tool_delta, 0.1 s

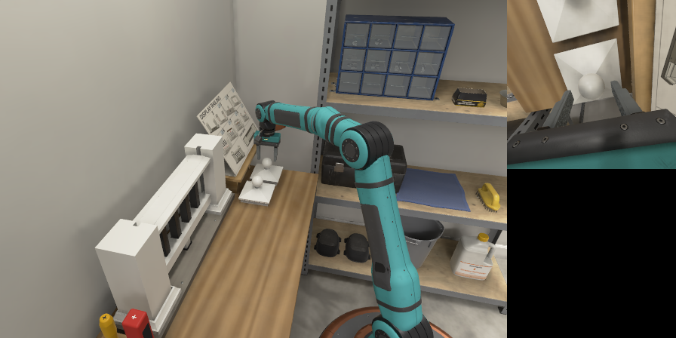R 51 790 1313, 0 100 0, -97 0 26, 64. Base. Camera 1637, -1 54 84, 100 1 0

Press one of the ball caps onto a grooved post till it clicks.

R500500536499499500500 B500500500
